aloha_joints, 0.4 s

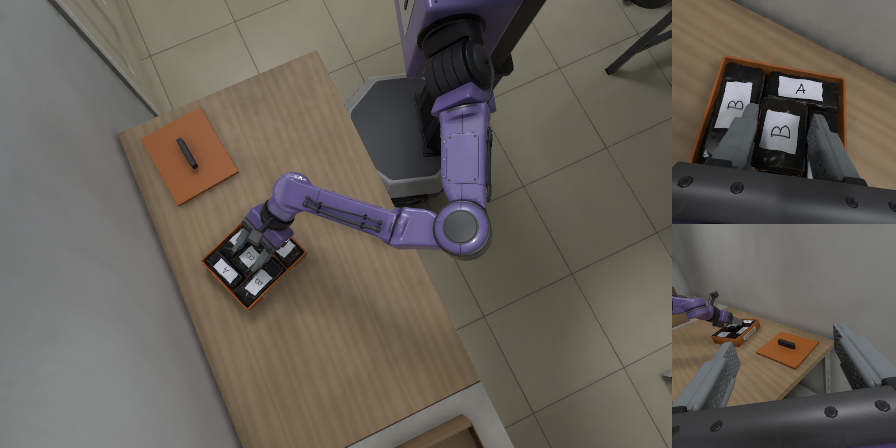R joints 140 78 35 125 21 -25 82, 498 -144 292, 45 89 -9, 89 -45 2, 94. L joints 133 86 27 117 11 72 70, 519 496 71, 58 46 -67, 61 -79 0, 50. Torso joints 707. Base. Camera 345 643 1118, -3 -18 -98, -99 12 0
[2.323, 1.510, 0.464, 2.041, 0.191, 1.259, 1.229, 0.53, 2.446, 1.364, 0.611, 2.178, 0.366, -0.439, 1.437, 1.00, 0.707, 0.000, 0.000, 0.000]

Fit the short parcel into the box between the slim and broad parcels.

[2.300, 1.492, 0.451, 2.031, 0.180, 1.229, 1.274, 0.47, 2.447, 1.364, 0.610, 2.179, 0.365, -0.439, 1.438, 1.00, 0.707, 0.000, 0.000, -0.001]
